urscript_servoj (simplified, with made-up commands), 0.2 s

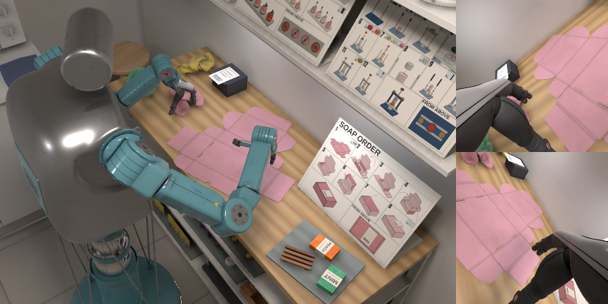R joints 45 36 -42 95 49 -78 9, 507 -209 954, -17 -9 -98, 86 47 -19, 96, tips 15 -12 123, 21 106 124, 4 106 125. L joints 22 10 -13 113 3 -105 26, 455 214 954, -19 -4 -98, -96 -21 19, 96, tips 15 12 123, 21 -106 124, 4 -106 125. Torso joints 394. Base. Camera -255 -1020 2170, 42 56 -72, 81 -58 2
right: servoj([0.7793, 0.6343, -0.7347, 1.6638, 0.8523, -1.3642, 0.1577])
right: rq_move(0)
right: set_thumb([0.015, -0.012, 0.123])
right: set_index([0.021, 0.106, 0.124])
right: set_middle([0.004, 0.106, 0.125])
left: servoj([0.3763, 0.1795, -0.2281, 1.9745, 0.0505, -1.8245, 0.4564])
left: rq_move(0)
left: set_thumb([0.015, 0.012, 0.123])
left: set_index([0.021, -0.106, 0.124])
left: set_middle([0.004, -0.106, 0.125])
set_torso([0.394])
set_base([0.000, 0.000, 0.0000])

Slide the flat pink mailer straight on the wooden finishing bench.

right: servoj([0.7874, 0.6422, -0.7166, 1.7014, 0.8543, -1.3937, 0.1699])
left: servoj([0.3906, 0.1727, -0.2195, 2.0102, 0.0452, -1.8615, 0.4467])
set_torso([0.369])
